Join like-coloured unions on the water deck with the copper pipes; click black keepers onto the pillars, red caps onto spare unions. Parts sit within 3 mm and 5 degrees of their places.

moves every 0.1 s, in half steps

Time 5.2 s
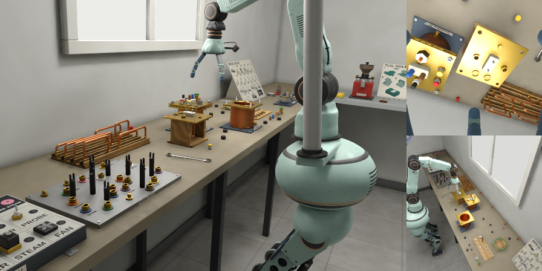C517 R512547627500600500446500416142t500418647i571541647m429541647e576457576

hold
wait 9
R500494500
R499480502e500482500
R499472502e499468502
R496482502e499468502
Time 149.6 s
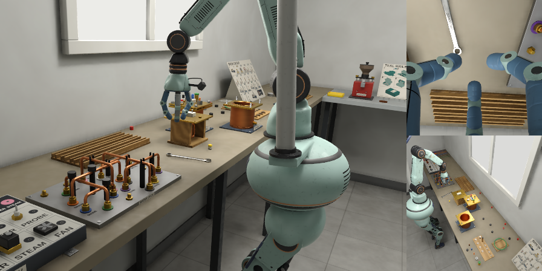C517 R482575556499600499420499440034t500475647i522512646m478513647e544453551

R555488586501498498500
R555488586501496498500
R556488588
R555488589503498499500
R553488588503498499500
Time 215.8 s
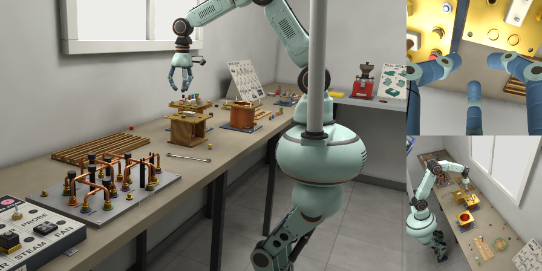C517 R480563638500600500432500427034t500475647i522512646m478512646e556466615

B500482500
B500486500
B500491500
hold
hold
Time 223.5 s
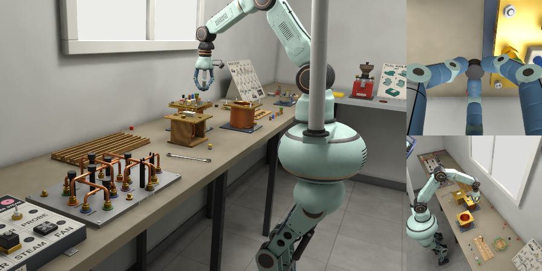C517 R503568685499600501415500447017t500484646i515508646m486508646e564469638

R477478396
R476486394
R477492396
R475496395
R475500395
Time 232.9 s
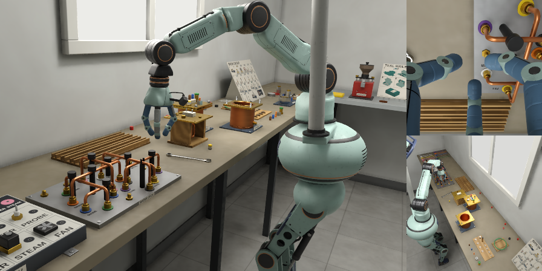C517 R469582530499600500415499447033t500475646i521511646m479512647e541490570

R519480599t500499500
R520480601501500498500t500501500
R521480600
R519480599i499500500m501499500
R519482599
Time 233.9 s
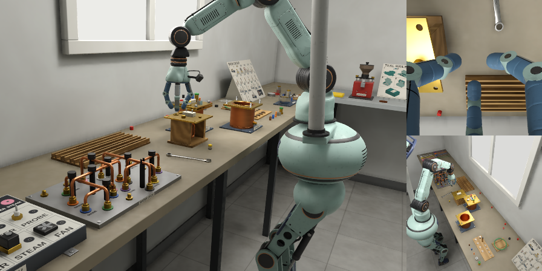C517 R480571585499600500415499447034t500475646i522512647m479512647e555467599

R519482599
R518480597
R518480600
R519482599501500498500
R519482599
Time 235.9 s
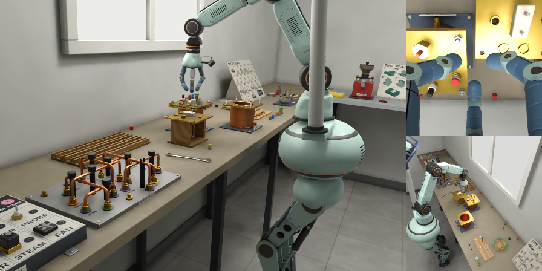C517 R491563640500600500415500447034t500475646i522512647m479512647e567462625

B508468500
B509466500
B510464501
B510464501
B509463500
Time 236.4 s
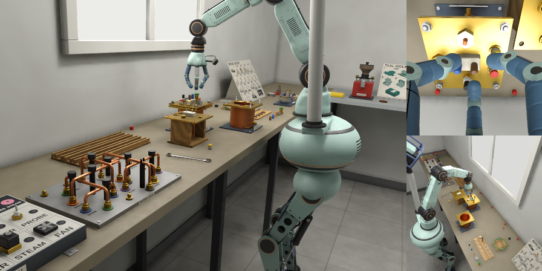C517 R495563660500600500415500447034t500475646i522512647m479512647e571462644

B509463500
B510464501
B510465501
B509467500
B508470500
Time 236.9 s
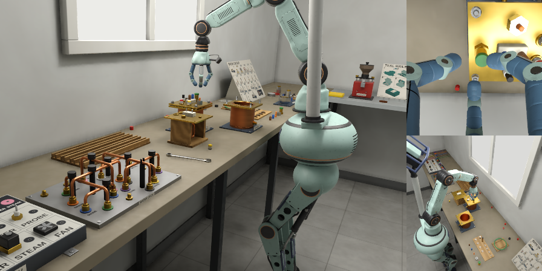C517 R500563679500600500415500447034t500475646i522512647m479512647e576462663

B507472500
B506476501
B505480501
B505484500
B503488500
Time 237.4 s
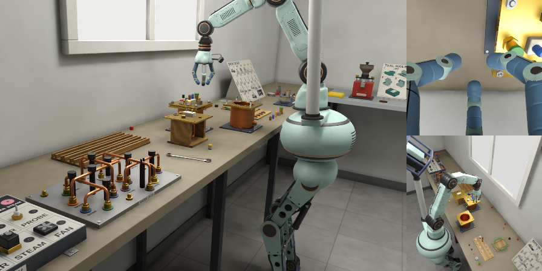C517 R503563690500600500416500446034t500475646i522512647m479512647e579462676

B502492500
hold
hold
hold
hold
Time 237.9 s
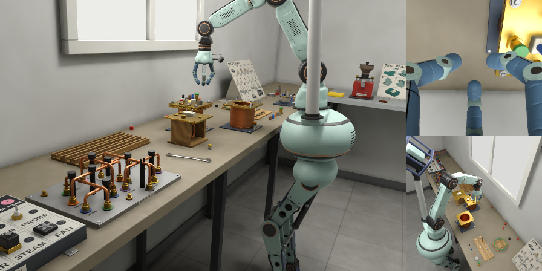C517 R503563691500600500416500446034t500475646i522512647m479512647e579462678

hold
R507510529
R512520560
R515526583
R518530593
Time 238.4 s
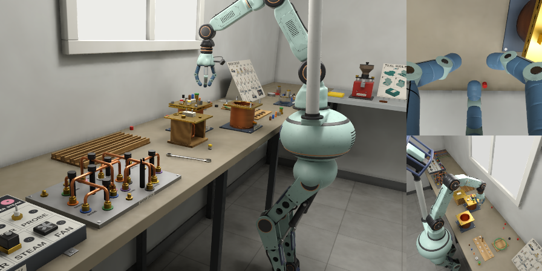C517 R506567705500600500416500446034t500475646i522512647m479512647e579463682

R519532596
R519532599
R521532597
R519532599
R518532597
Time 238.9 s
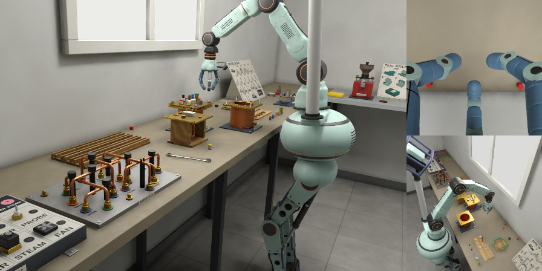C517 R511576732500600500416500446034t500475646i522512647m479512647e576468694

R519532599
R521532597
R521532597
R519532599
R519532596
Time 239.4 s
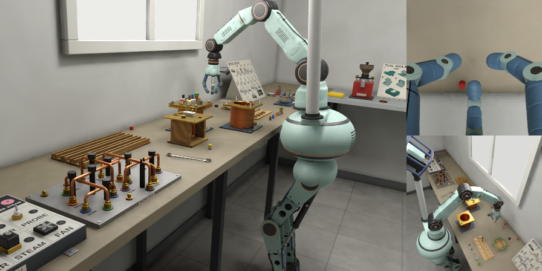C517 R517585759500600500416500446034t500475646i522512647m479512647e573477709

R519532599
R518532597500502500500
R518532597
R521532597
R519532599
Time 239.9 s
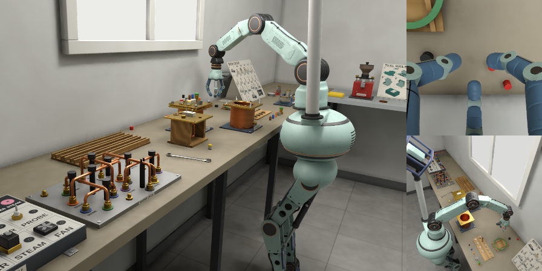C517 R521593784500600499415500447034t500475646i522512647m479512647e572492725

R519532596
R516530589502500501500
R516528579
R511526554
R505520528
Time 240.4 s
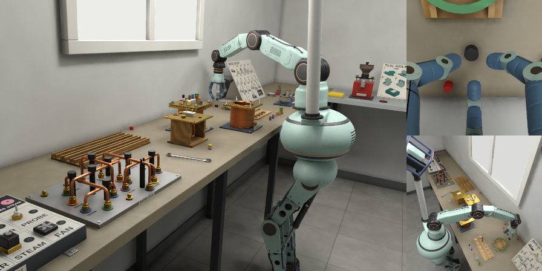C517 R526601806500600499415500447034t500475646i522512647m479512647e573512738

R502510511
hold
R500500500
hold
R500502500
R498518499
R499534497
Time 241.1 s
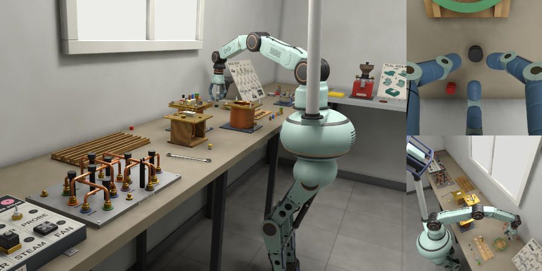C517 R526603807500600500415500447034t500475646i522512647m479512647e573515739

R499538497
R500534500
R500528500
R500520500
R500510500
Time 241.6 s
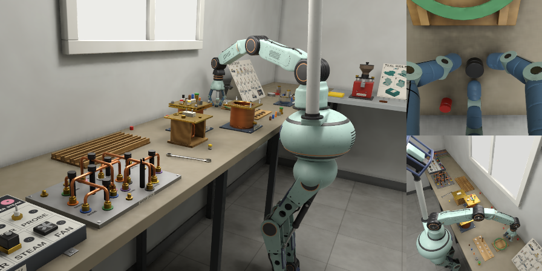C517 R526612807500600500415500447034t500475646i522512647m479512647e572519740

hold
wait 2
R500500500t500510500i495498500m504498500
hold
Rt500505500i495498500m504497500
Rt500503500i495497500m504497500
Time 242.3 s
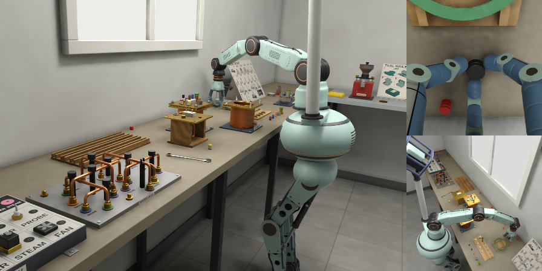C517 R526613807500600500415500447023t500483646i517510647m482510647e572519740

Ri496497500m504497500
Ri498498499m503499499
Rt500505498i494497497m506497497
Rt500506497i493496496m507496496
R500498500
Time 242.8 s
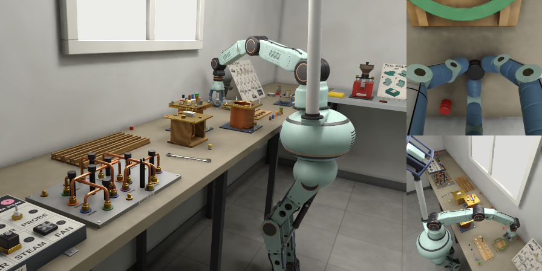C517 R526613807500600500415500447018t500484646i515509646m484509646e572519740

R500492500
R499476497
R498458492
R494452469500498500500
R489460439500496500500
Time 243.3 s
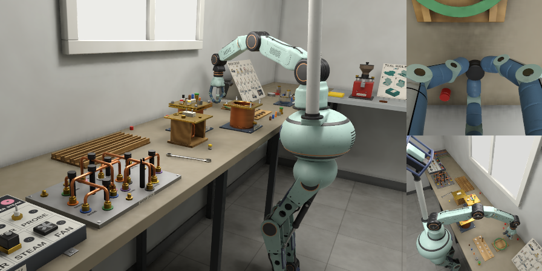C517 R525605804500600500416500446018t500485646i515508646m484508646e572511738

R486466415500494500500
R485466402498494499500
R484466397498494499500
R483468398498494499500
R483466398500492500500
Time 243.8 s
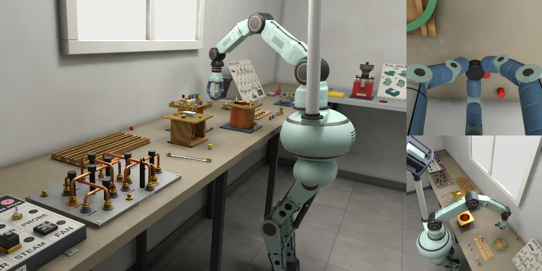C517 R522597781500600500418500442018t500485646i515508646m484508646e572490722

R483464398500492500500
R482462395498494499500
R483464398498494499500
R482464400498494499500
R482462400498494499500
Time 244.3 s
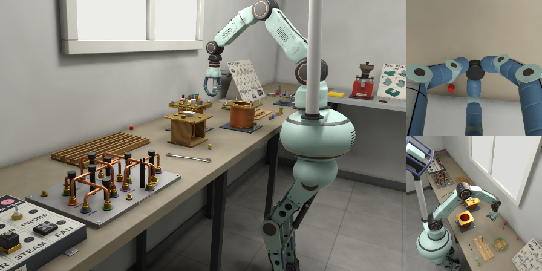C517 R516586750500600501423501437018t500485646i515508646m484508646e573475705

R483462398498494499500
R483462401497492501500
R483462401497492501500
R483462398498494499500
R483462398498494499500
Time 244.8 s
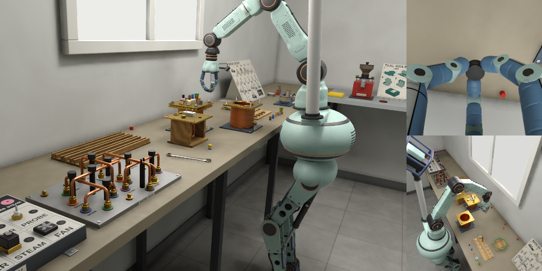C517 R512575721500600501427500432018t500485646i515508646m484508646e577465690

R483462401500494500500i493498497m506497497
R483462401500494500500
R482462400497494501500
R484466411497494501500
R487474430498494499500
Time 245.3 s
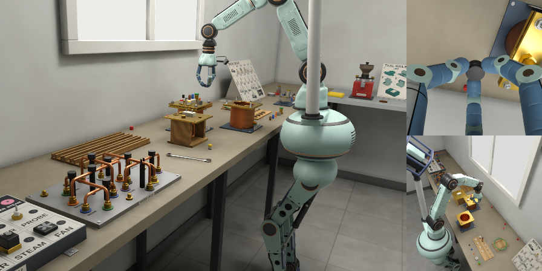C517 R507565694500600501431500428018t500485646i514510646m484509646e581460679

R492484455
R496492481i494496497
R499498497
hold
hold
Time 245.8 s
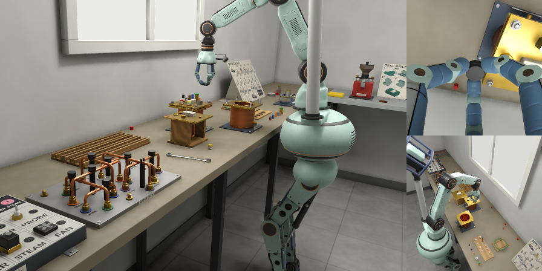C517 R506563689500600500432500427018t500485646i515509646m484509646e582460677

hold
hold
B500502500
B499506500
B498510500
B497513500
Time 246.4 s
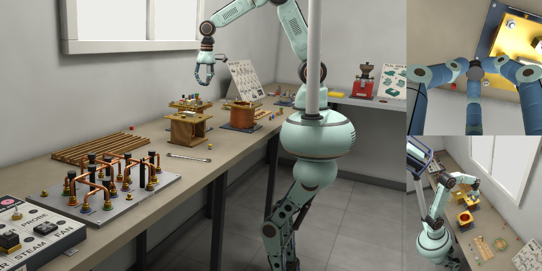C517 R505563686500600500432500427018t500485646i515509646m484509646e581460675

B496517500
B496520500
B495524500
B495526500
B494529500
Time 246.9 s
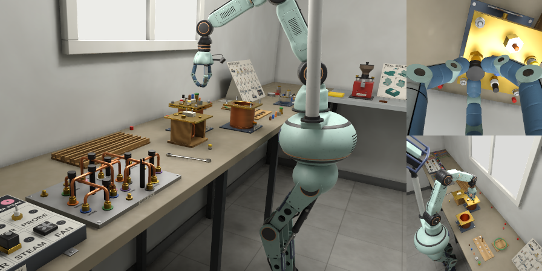C517 R502563675500600500432500427018t500485646i515509646m484509646e578460663

B493531500
B493534500
B493535501
B493536501
B492537500
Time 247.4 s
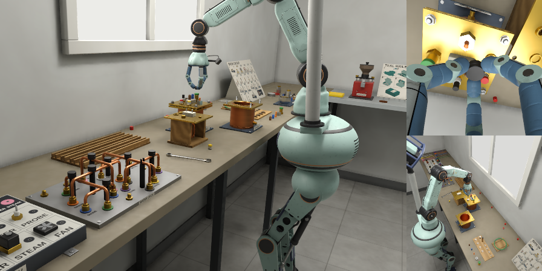C517 R497563657500600500432500427018t500485646i515509646m484509646e572460645

B492538500
B492539500
B492538500
B492537500
B493536500
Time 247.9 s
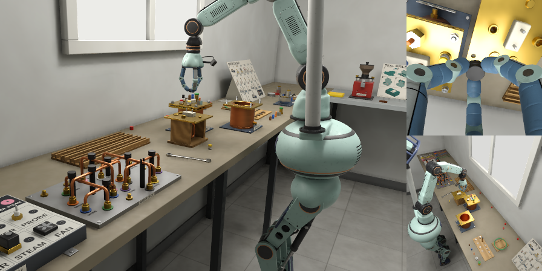C517 R490563634500600500432500427018t500485646i515509646m484509646e567460625

B493535500
B493532500
B494530500
B495528500
Ri495496497m507498497 B495525501
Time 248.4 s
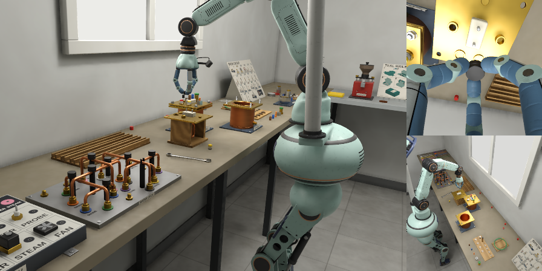C517 R485563617500600500432500427018t500485646i515509646m484509646e562460607

B495523501
B496520500
B497516500
B497511500
B498508500
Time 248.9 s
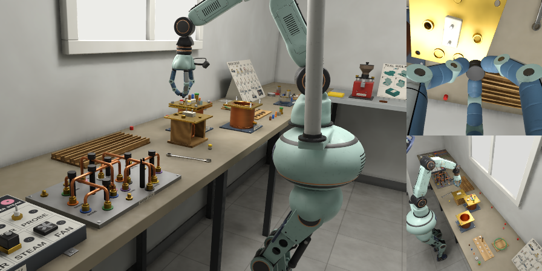C517 R483563608500600500432500427018t500485646i515509646m485509646e559460598

hold
hold
Ri493497497m506496497
hold
hold
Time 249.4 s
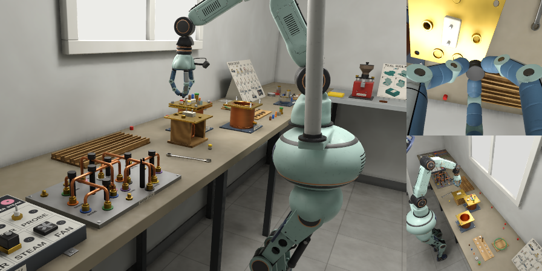C517 R483563608500600500432500427018t500485646i515509646m485509646e559460597

hold
R494506469500498500500
R489510439500496500500
R485514417500494500500
R483518405500494500500
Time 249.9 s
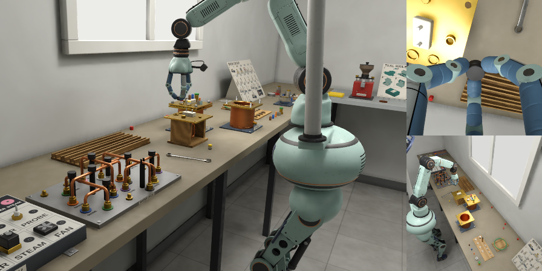C517 R480565594500600500435500424018t500485646i515509646m485509646e557461593

R483518398500494500500
R482518400500494500500
R482518400499494502500
R482518400497494501500
R481518397497494501500
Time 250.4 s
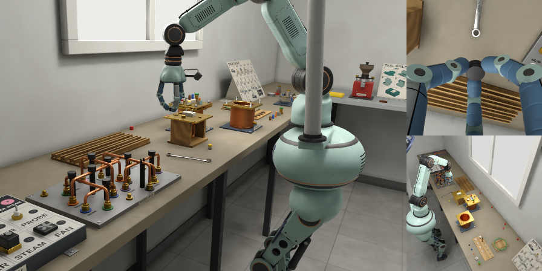C517 R476570569500600501439501421018t500485646i515509646m485509646e550465583

R482518400500494500500
R482518400500494500500
R483518398497494501500
R483518398497492501500
R482518400499492502500
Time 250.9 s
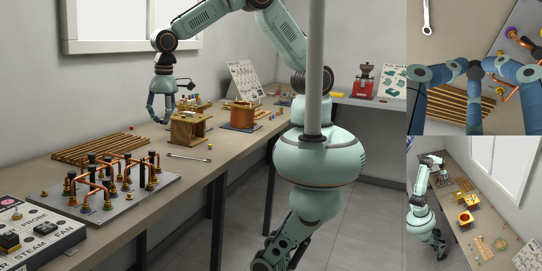C517 R470575538501600500444501417018t500485646i515509646m485509646e542473570

R480520399499494502500
R482518400500494500500
R482518400500494500500
R481520397499494502500
R481520397497494501500
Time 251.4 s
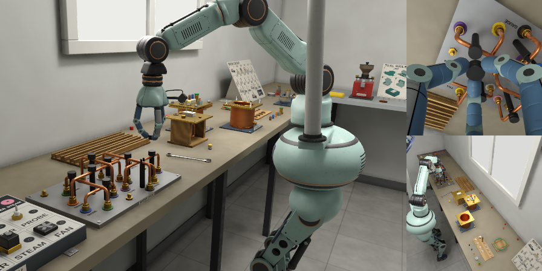C517 R465580510501600501449501414018t500485646i515509646m485509646e535486554

R483518401497494501500
R484516414499494502500
R486516425499494502500
R491518453
R496522478
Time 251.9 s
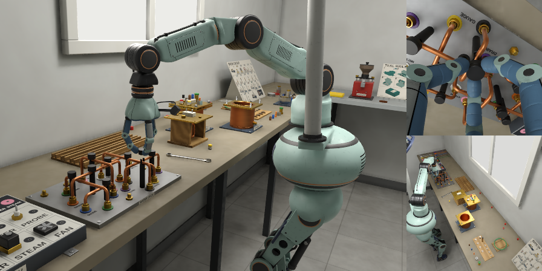C517 R462585491500600500453501412018t500485646i515509646m485509646e531504541

R497514493
hold
R500500500
hold
hold
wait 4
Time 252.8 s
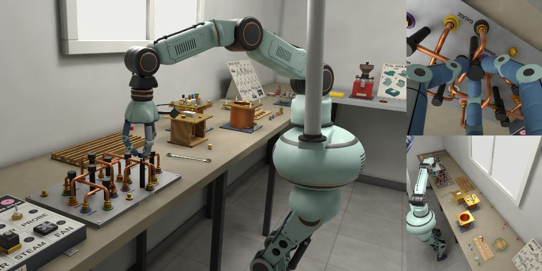C517 R462586491500600500453500412018t500485646i515509646m485509646e530505540

R502502504
R504506505
R502508504
R500510500i493498497m505496497
R500512500
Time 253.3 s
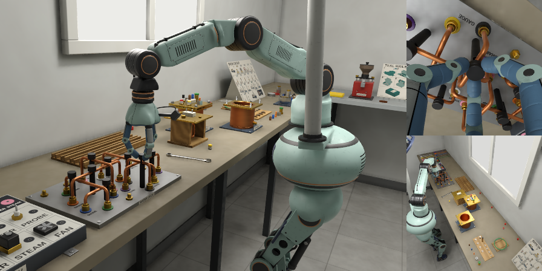C517 R462588491500600500453500412018t500485646i515510646m484509646e530505540

R500512500
hold
hold
hold
Rt500502499i497498499m504498499
Rt500499500i500499500m501500500
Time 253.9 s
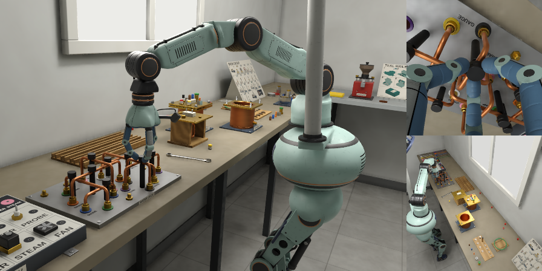C517 R462590491500600500453500412018t500485646i514510646m484509646e530505540

Rt500498500i502501500m498501500
R500502500t500496500i503502500m497502500
Rt500497500
Rm499500500
Rt500498500i501500500
Rt500497500m501500500
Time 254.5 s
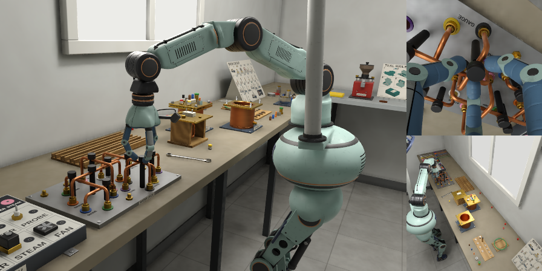C517 R462590491500600500453500412026t500480646i518512646m481510646e530505540

R498490499i501499500m500501500
R498474496501500503500
R499470497
hold
R500496500
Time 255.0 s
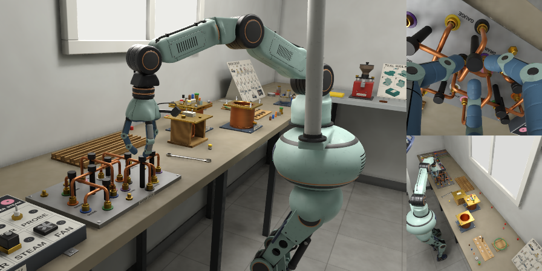C517 R462585491499600500453500412028t500478646i518511646m481511646e531503540

hold
hold
Rt500504500i496497500m504498500
hold
Rm504498500
Rt500504501i496498500m504498500
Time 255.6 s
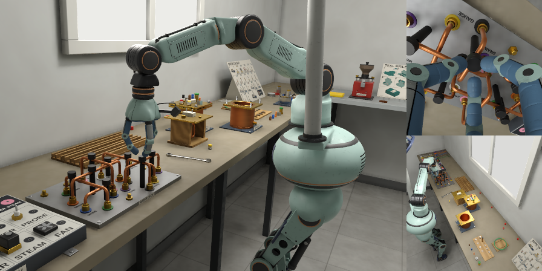C517 R462585491499600500453500412019t500482646i515508646m485509646e531504540

Ri496498500m504498500
Rt500504500i496498500m504497500
Rt500505500i496498500m504497500
Rt500505500i496497500m504497500
Rt500505500i496497500m504498500
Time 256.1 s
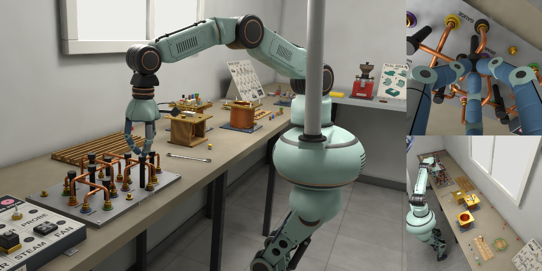C517 R462585491499600500453500412006t500489647i509505647m490505647e531504540

Rt500505500i495497500m505498500
Rt500505500i495498500m505498500
Rt500505500i496498500m505497500
R500504500t500505498i494496497m506496497
R500510500t500506497i493496496m507496496
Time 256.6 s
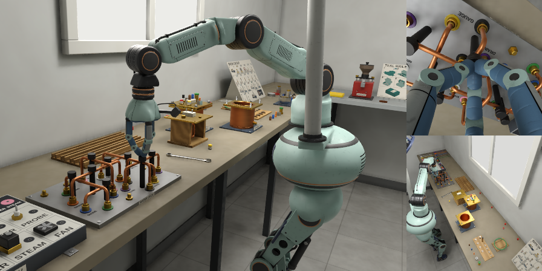C517 R462586491499600500453500412000t500493648i507504648m494504648e531504540

R500516500m506496496
R500522500i493496496m506496496
R499532502t500515492i481489488m518489488
R499542502t500524484i470483475m529483475
R499544502t500529479i465480467m534480467
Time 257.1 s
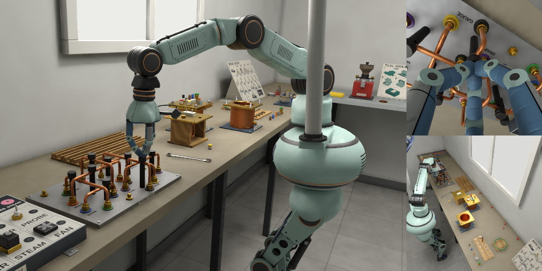C517 R462586491498600499453498412000t500495646i505503646m495504646e531504540

Rm534480468
R497536501m533480469
R497520501i466480469
R497506501
R497492501
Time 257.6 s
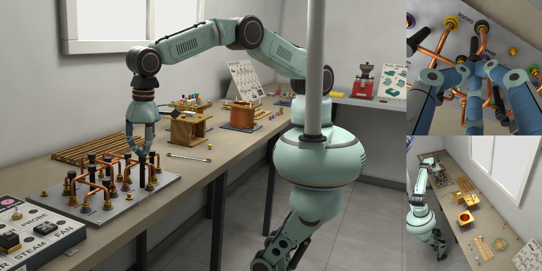C517 R462586491499600500453500412000t500495646i505503647m495503646e531504540

R497486501i466480468
R500488500
hold
hold
hold
R499492509t500524483i470482472m530482473
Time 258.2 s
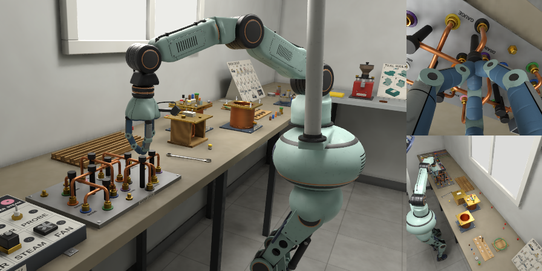C517 R462584491499600500453500412000t500495646i505503647m495503646e531503540

R500484522500498500500t500508492i486492487m513492487
R499482548500496500500t500488499i508505498m493504498
R496486573498494499500t500482500i516510500m484509500
R495486591499492497500i515510502m485509502
R495486599501492498500
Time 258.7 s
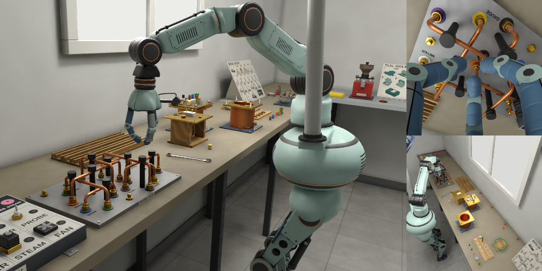C517 R461580506499600500457499410024t500479646i517510646m483509645e532493550

R494486603500492500500t500497501i504502501m496503501
R494486603500492500500
R496486604501492498500
R496486604501492498500t500501500i499499500m500499500
R495486601503492499500
